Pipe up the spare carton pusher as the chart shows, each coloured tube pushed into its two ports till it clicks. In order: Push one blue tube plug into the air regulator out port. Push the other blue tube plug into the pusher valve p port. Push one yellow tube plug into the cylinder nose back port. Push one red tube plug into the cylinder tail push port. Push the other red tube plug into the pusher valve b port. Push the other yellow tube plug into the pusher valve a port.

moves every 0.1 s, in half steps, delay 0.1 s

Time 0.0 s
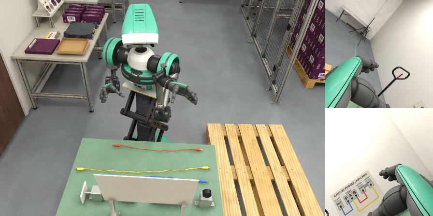C541 R440753566561506421428463441096t515488623i521606624m504606625r487607622l472604602e419820677 L535722526512516402401502488096t515512623i521394624m504394625r487393622l472396602e510800583

hold
R500494500e484494499 L500494500e484496505
R501480502e458478496 L501480502e456482517
R500464503e439456495 L500464503498500501500e438462528
R498450504e441442494 L498450504e435446530
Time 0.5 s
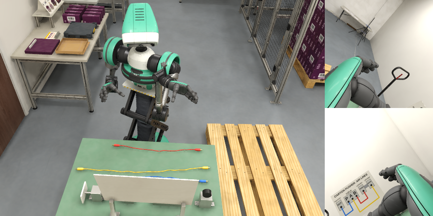C541 R440749566561506421428463441096t515488623i521606624m504606625r487607622l472604602e412816676 L535719526512515402401502488096t515512623i521394624m504394625r487393622l472396602e503797585

R500442503e463442490 L500440503e439436525
R500446500e485446496 L501446502e452440523
R502454499e497450502 L502456499e465446523
R500460497e500452507 L500460497e470450524
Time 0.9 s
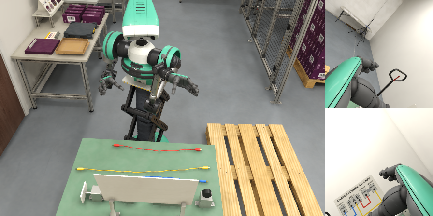C541 R440738566561506421428463441096t515488623i521606624m504606625r487607622l472604602e407805675 L535708527512515402401502488096t515512623i521394624m504394625r487393622l472396602e493784590

R499458498e501452504 L499456498e469446522
R499456498e501452504 L497456500e468446524
R500462500e501454509 L499462498e467448529
R500474500e502458516 L499474498e470456537
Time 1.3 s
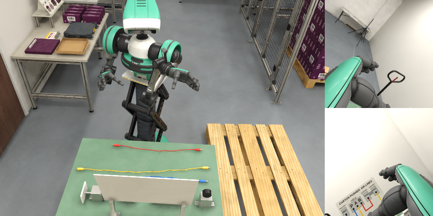C541 R440730566561506421428463441096t515488623i521606624m504606625r487607622l472604602e407798676 L535700526512515402401502488096t515512623i521394624m504394625r487393622l472396602e488776593

Le474474529
hold
hold
hold
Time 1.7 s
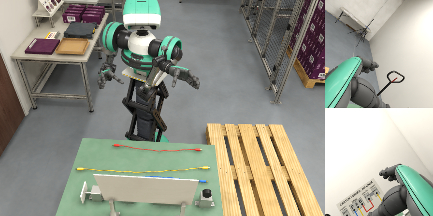C541 R440728566561506421428463441096t515488623i521606624m504606625r487607622l472604602e408792678 L535698526512515402401502488096t515512623i521394624m504394625r487393622l472396602e483770599

hold
hold
B501501502
B502502507
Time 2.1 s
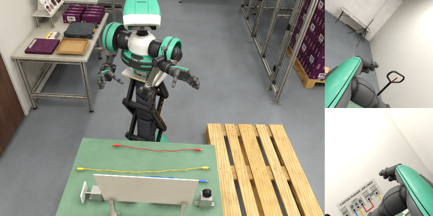C541 R440728566561506421428463441096t515488623i521606624m504606625r487607622l472604602e408792678 L535698526512515402401502488096t515512623i521394624m504394625r487393622l472396602e483770598

B504504515
B506506524
B509508532
B510510539
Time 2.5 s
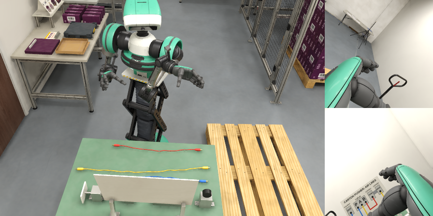C541 R447728561566506425432463437096t515488623i521606624m504606625r487607622l472604602e408792670 L544698527518515403402502482096t515512623i521394624m504394625r487393622l472396602e488770596

B512512546
B514515553
B516516559
B517518565
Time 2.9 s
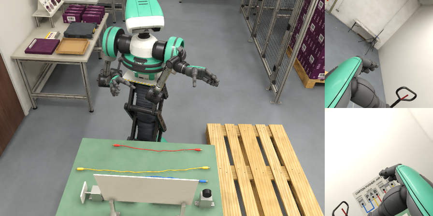C541 R464728550576506435442463428096t515488623i521606624m504606625r487607622l472604602e410792653 L566697531532515407405502468096t515512623i521394624m504394625r487393622l472396602e500770591

B519519571
B520521576
B521522580
B521523583
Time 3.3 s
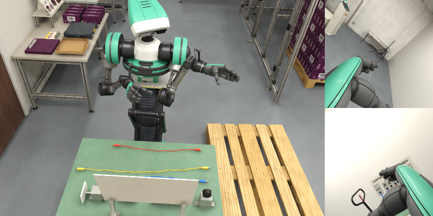C541 R492728539588506453458463417096t515488623i521606624m504606625r487607622l472604602e418792629 L595698542551515415414502449096t515512623i521394624m504394625r487393622l472396602e519770587

B522524586
B522525588
B523525590
B523525590
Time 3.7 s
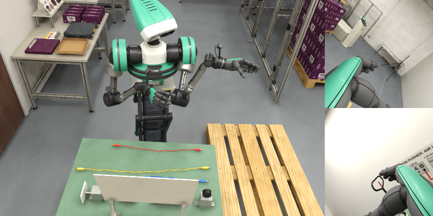C541 R528728535597506476480463409096t515488623i521606624m504606625r487607622l472604602e433792603 L627698562570515430429502429096t515512623i521394624m504394625r487393622l472396602e542770587

B523525590
B523525589
B523524588
B522524585
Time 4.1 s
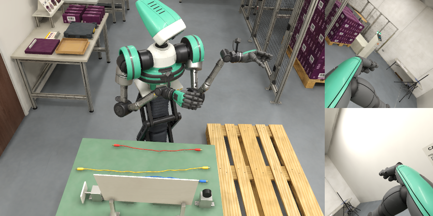C541 R563728539600506501503463407096t515488623i521606624m504606625r487607622l472604602e455792582 L653698591585515450449502414096t515512623i521394624m504394625r487393622l472396602e564770593

B521523582
B520522578
B519520573
B518519568
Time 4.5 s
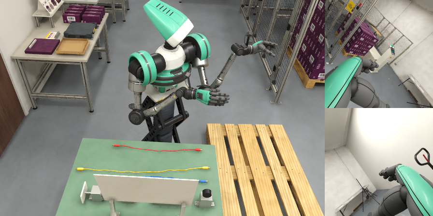C541 R593728551597506523524463410096t515488623i521606624m504606625r487607622l472604602e478792568 L669698621594515470470502405096t515512623i521394624m504394625r487393622l472396602e582770603

B516517563
B515515557
B513513550
B512511542
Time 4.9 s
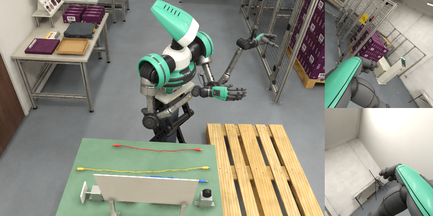C541 R613728563592506539538463415096t515488623i521606624m504606625r487607622l472604602e497792561 L676698645598515486486502401096t515512623i521394624m504394625r487393622l472396602e593770613

R497498500 B509509535
B508507528
B505506520
B503503511
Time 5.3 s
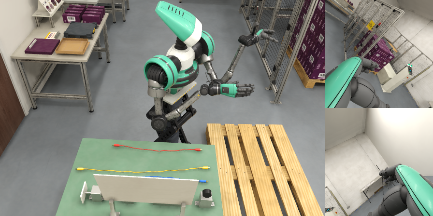C541 R622728570589506546544463418096t515488623i521606624m504606625r487607622l472604602e505792559 L679698656599515494493502400096t515512623i521394624m504394625r487393622l472396602e597770618

hold
hold
hold
hold
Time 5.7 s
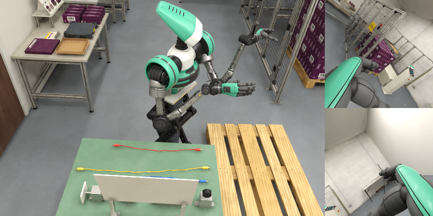C541 R623728571588506547545463419096t515488623i521606624m504606625r487607622l472604602e507792559 L678697658599515495495502400096t515512623i521394624m504394625r487393622l472396602e599770619

hold
hold
hold
hold
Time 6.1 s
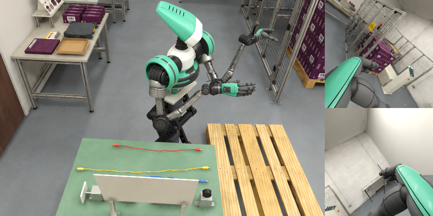C541 R623728571588506547545463419096t515488623i521606624m504606625r487607622l472604602e507792559 L679698658599515495495502400096t515512623i521394624m504394625r487393622l472396602e599770619

hold
hold
Ri501500500m501500500r500484501l500495502
Ri502500500r500456492l502471507
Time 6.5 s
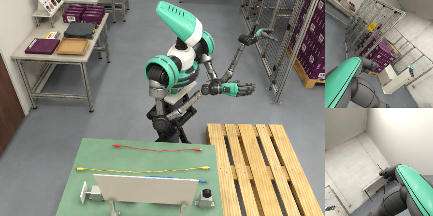C541 R623728571588506547545463419096t515488623i521606624m504606625r487603622l472603603e507792559 L678698658599515495495502400096t515512623i521394624m504394625r487393622l472396602e599770619

Rm502500500r502438465l506442491
Ri502500500r503452448l507441463
Rr502478457l505466455
Rl501493468
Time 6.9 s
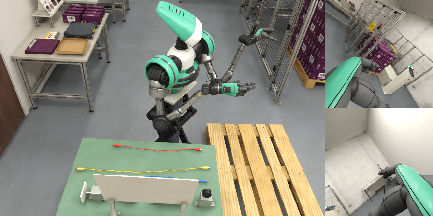C541 R623728571588506547545463419096t515488623i524605624m506606625r490540574l479538574e507792559 L678698658599515495495502400096t515512623i521394624m504394625r487393622l472396602e599770619

Rl500501489
R500502500t500501500i500496501m500498500r500500496l500501494
R507520485499504506500t500507501i500490501m500493500
R515544469498510511500t500511501i500486501m500488500
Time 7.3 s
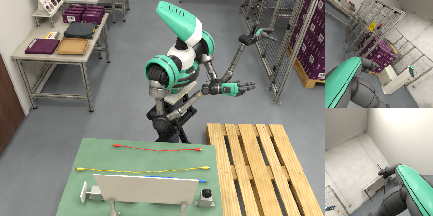C541 R623729570589507546545464419096t515490623i524601625m506604625r490540567l478539560e507792559 L678698658599515495495502400096t515512623i521394624m504394625r487393622l472396602e599770619

R517566453496514518500t500514501i500488500m500488500
R514580445497516522500t500513500i500489500m500488500
R508586440498518524500t500512500i500489500m500488500e472498496
R502588439498518524500t500513500i500489500m500488500e472498496
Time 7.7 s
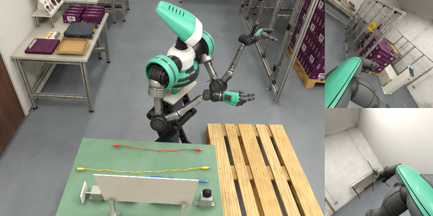C541 R626745559591521536541468415065t515506624i524585626m506588625r490540566l478539559e502792559 L679698658599515495495502400096t515512623i521394624m504394625r487393622l472396602e599770619

R491586437496518525500t500513500i500489500m500488500
R482584439496518525500t500511500i500488500m500488500
R471580440496520525500t500510500i500494500m500488500
R465578442496520525500t500508500i500494500m500495500
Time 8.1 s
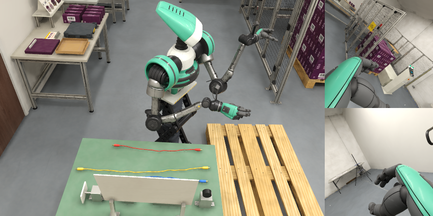C541 R623763546590537524535473410037t515520624i524571626m506573625r490540566l478539559e495792559 L679698658599515495495502400096t515512623i521394624m504394625r487393622l472396602e599770619

R456576443494520526500t500502500m500495500e456494500
R452574444494520526500t500503500e456492497
R447572445496520525500t500504499i500497499m500496499r500501499
R444570444497520527500t500501500i500499500m500499500r500501500
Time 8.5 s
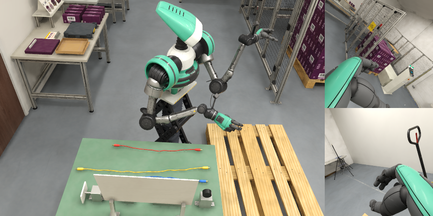C541 R613779534584553511527475407028t515525624i524568625m506568625r490540566l478540559e486790559 L678698658599515495495502400096t515512623i521394624m504394625r487393622l472396602e599770619

R441568446496520528500t500501500
R439564448496520528500
R439564448494520526500e467488502
R441566446496520528500e473488500
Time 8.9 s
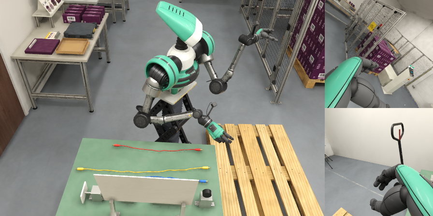C541 R600793523573568498519477404026t515526624i524567626m506568625r490541566l478540559e478788560 L678698658599515495495502400096t515512623i521394624m504394625r487393622l472396602e599770619

R441566446496520528500e478492501
R441566446496520528500e482494503
R439566448494520526500e484496502
R438564446496522528500e488494501
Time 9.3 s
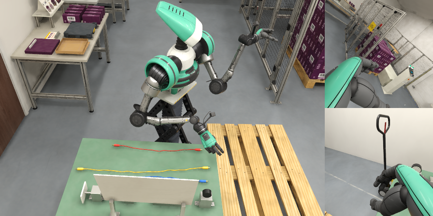C541 R589805513560579488511477403026t515526624i524567626m506568625r490541566l478540559e475787561 L678698658599515495495502400096t515512623i521394624m504394625r487393622l472396602e599770619

R435562448496522528500e491496501
R433558450496522528500e491496501
R433558452496520528500
R437550457496518525500
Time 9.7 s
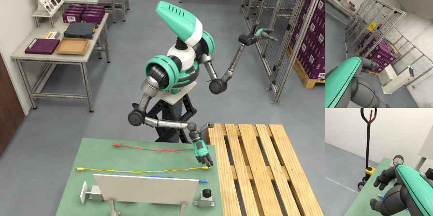C541 R573820501539589477500475403026t515526624i524567626m506568625r490541566l478540559e472786561 L678698658599515495495502400096t515512623i521394624m504394625r487393622l472396602e599770619

R445540466495516521500
R458530473497512517500
R475518486498508511500
R491506494
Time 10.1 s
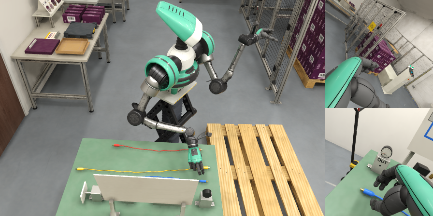C541 R564827495526593473495473404026t515526624i524567626m506568625r490541566l478540559e472786561 L678698658599515495495502400096t515512623i521394624m504394625r487393622l472396602e599770619

hold
hold
hold
R504508485512500506500
R510518470523500515500
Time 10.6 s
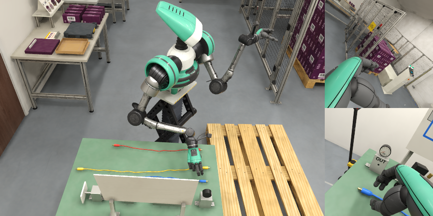C541 R564827495525593473495474404026t515526624i524567626m506568625r490541566l478540559e473786560 L678698658599515495495502400096t515512623i521394624m504394625r487393622l472396602e599770619

R513524461529500519500e545504447
R514528462531500519500
R511532467531498519500
R510532476529498519500
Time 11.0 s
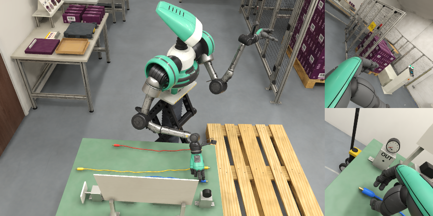C541 R566833488513599493497493400026t515526624i524567626m506568625r490541566l478540559e483787551 L679698658599515495495502400096t515512623i521394624m504394625r487393622l472396602e599770619

R503534488519500513500
R502532496509500506500
R499526498
R500524503
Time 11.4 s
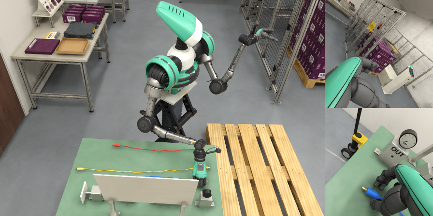C541 R567838486506600504497505400025t515526624i524566625m506566625r490541566l478540559e488787548 L679698658599515495495502400096t515512623i521394624m504394625r487393622l472396602e599770619

R498526504i500503500m501503501
R498524504504500502500
Rm501504502
Rt500499500i501504501m501505502
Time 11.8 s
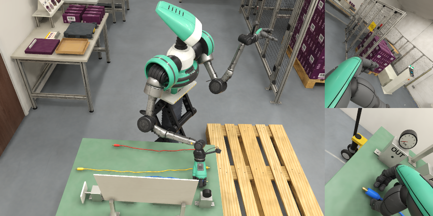C541 R567839486506600503497504400024t515526624i523566624m506565624r490541566l478540559e488787548 L678698659599515495495502400096t515512623i521394624m504394625r487393622l472396602e599770619

Ri501504502m501505503
Rt500504500i501500501m500499502
Ri500499501
Ri500498501m500498501
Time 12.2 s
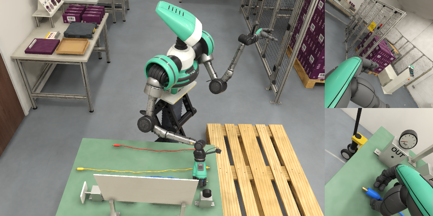C541 R567839485506600503497503400022t515527624i524565624m506565624r490541566l478540559e488787548 L678698659599515495495502400096t515512623i521394624m504394625r487393622l472396602e599770619

R499524506t500505500i500498501m500498501
Ri500498501m500498501
Rt500501500i500502501m500502501
Rt501510497i500497499m500497499r500500499l501500499
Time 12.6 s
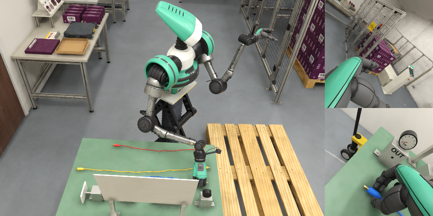C541 R567838485506600503497503400016t515531624i523563625m506562624r490541566l478540559e488787548 L678698658599515495495502400096t515512623i521394624m504394625r487393622l472396602e599770619

Rt502518494i499492498m500493498r500500497l501500497
Rt502523492i499489497m499490497
Rr500500497
R498514511r500500497l501500498
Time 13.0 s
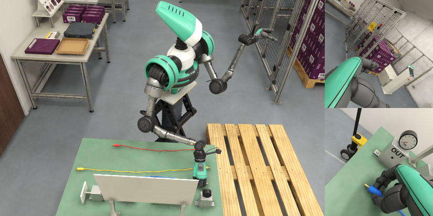C541 R567839485506600503497503400009t516537623i523562624m506560624r490540563l479540557e488787548 L678698658599515495495502400096t515512623i521394624m504394625r487393622l472396602e599770619

R498496511i499489497m500492497l501501498
R499478508r500500497l500501498
R498458501t502516494i499490497r500500497l500500498
R500460500t502513495i499492498m500493497l500500498
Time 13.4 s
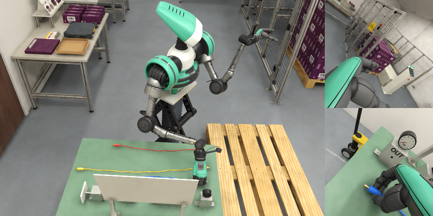C541 R567836486505600505497505400008t515537623i524561625m506560624r490540560l479541554e488787548 L679698658599515495495502400096t515512623i521394624m504394625r487393622l472396602e599770619

R498478501t501510496i499494498m500495498r500501497l500501498
Rt501508497i499495498m500496498l500501498
Rt501507498i499496499m500497499
Ri499497499r500501499l500501499
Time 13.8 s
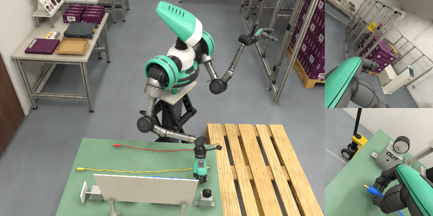C541 R566832486505600505498505400010t515536623i524561625m506560624r490541557l478541552e487786547 L678698658599515495495502400096t515512623i521394624m504394625r487393622l472396602e599770619

R502498499500502500500t502512496i499494499m499495498
R500490500503512498500t503521492i498489497m499490496r500502500
R500484500504524495500t504525489i498487495m499488494r499501500e514502502
R499484498505532494500t504525489i498486495m500487495r499501499
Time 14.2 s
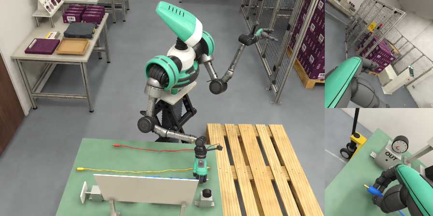C541 R566830486508600506490507401008t516537623i523561625m506560624r490543557l478542551e489787548 L678698658599515495495502400096t515512623i521394624m504394625r487393622l472396602e599770619

R500488500505536494500t504525489i498485495
R498492501507538492500
R500490500507538492500i498486495m499487494
R500488500507536492500
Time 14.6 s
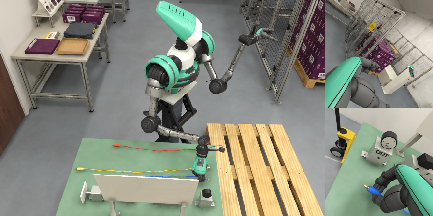C541 R566828486515599508465513407008t516537623i523561625m507559625r489543556l478542551e495789550 L678698658599515495495502400096t515512623i521394624m504394625r487393622l472396602e598770619

R498490501507536492500
R498490501507538492500
R498490501507538492500
R500490500505538494500
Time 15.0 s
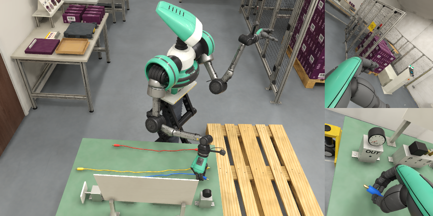C541 R566826486522597508443520420008t516537623i524561625m507559625r489543556l478542551e501790552 L678698658599515495495502400096t515512623i521394624m504394625r487393622l472396602e599770619

R500490503508538494500
R502492503508538494500
R502494506507538492500e527500503
R503498508507538492500e518498497
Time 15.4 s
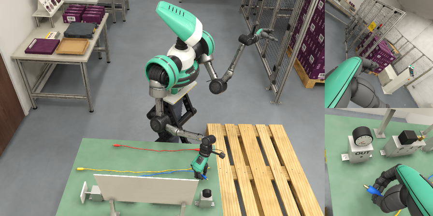C541 R567825487528596507427526437008t516537623i524561625m507559625r489543556l478542551e507790553 L678698658599515495495502400096t515512623i521394624m504394625r487393622l472396602e599770619

R502502506507536492500e512496493
R502506506507536492500
R501508504507538492500e515498497
R501508504507538492500e509496491
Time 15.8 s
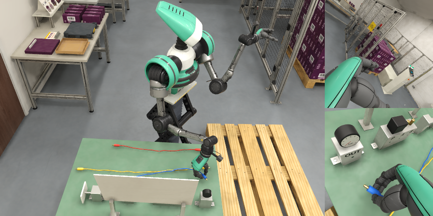C541 R568825488535594503415533459008t516537623i524560625m507559625r489543556l478542551e510790553 L678698658599515495495502400096t515512623i521394624m504394625r487393622l472396602e598770619

R500508503506538495500e505496486
R500508503507536492500e505496489
R500510503507536492500e503496490
R501508504507538492500e504496492
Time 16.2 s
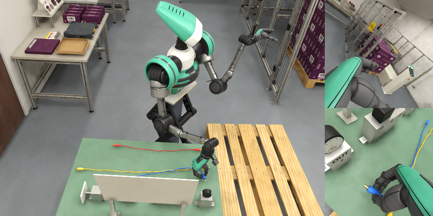C541 R568828489540592497409539487008t516537623i524560625m507559625r489543556l478542551e512789551 L678698658599515495495502400096t515512623i521394624m504394625r487393622l472396602e599770619

R501508504507536492500e509498499
R501506502505522496500
R500502500502508499500
hold
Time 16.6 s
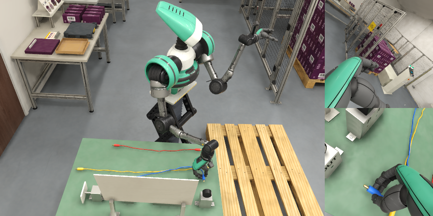C541 R568829489541591493409542504008t516537623i524560625m507559625r489543556l478542551e513789551 L678698658599515495495502400096t515512623i521394624m504394625r487393622l472396602e599770619

hold
R500498500
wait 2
R502498499
Rt504526488i498487495m498487493
R500498500
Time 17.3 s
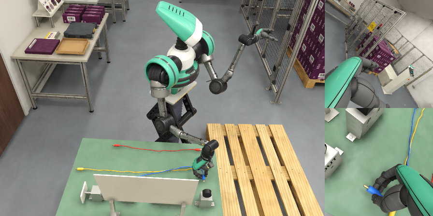C541 R568828489542591493409542504008t516537623i524560625m507559625r489543556l478542551e513789551 L678698658599515495495502400096t515512623i521394624m504394625r487393622l472396602e599770619

hold
hold
hold
R500500483
R499502461
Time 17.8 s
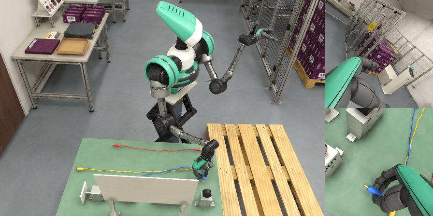C541 R568828489541591493409542504008t516537623i524561625m506559625r489543556l478542551e513789551 L678698658599515495495502400096t515512623i521394624m504394625r487393622l472396602e599770619

R499502444
R500500438502498499500
R499500441
R497498448
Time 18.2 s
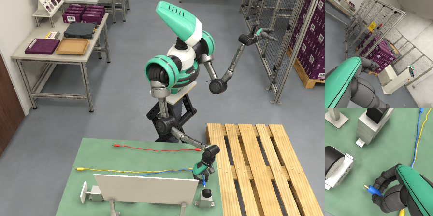C541 R568829478542591494409542504008t516537623i524561625m506559625r489543556l478542551e517784543 L678698658599515495495502400096t515512623i521394624m504394625r487393622l472396602e599770619

R498498460
R498498470
R498500484
hold
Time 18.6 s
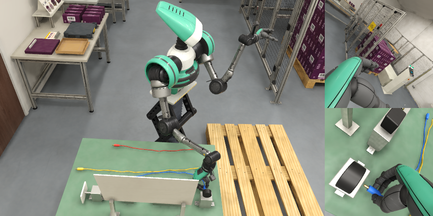C541 R568829470542591494409542504008t516537623i524561625m506559625r489543556l478542551e518782539 L678698658599515495495502400096t515512623i521394624m504394625r487393622l472396602e599770619

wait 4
R501500502
hold
hold
R500500500
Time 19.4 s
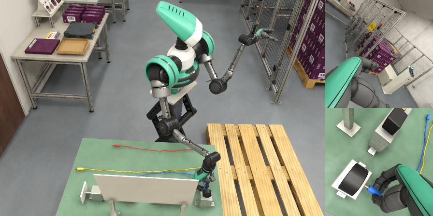C541 R568829470542591494409542503008t516537623i524561625m506559625r489543556l478542551e519782539 L678698658599515495495502400096t515512623i521394624m504394625r487393622l472396602e599770619

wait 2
R500500497
R499498496
R498498494
R498500494
R500500493
